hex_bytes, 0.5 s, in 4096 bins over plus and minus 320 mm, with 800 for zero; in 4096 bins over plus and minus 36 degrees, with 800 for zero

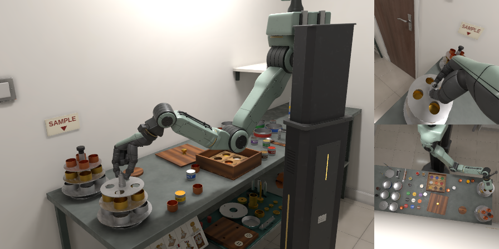R -251 479 1023, -21 92 -32, -86 -1 52, 9, tips 20 36 149, 21 75 150, 8 54 75, -13 52 67. Camera 657, -1 28 96, 100 4 0

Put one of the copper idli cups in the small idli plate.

7867CB73E8217E37B2CAA7FF7B38027F884E8028007F383B8007F9827
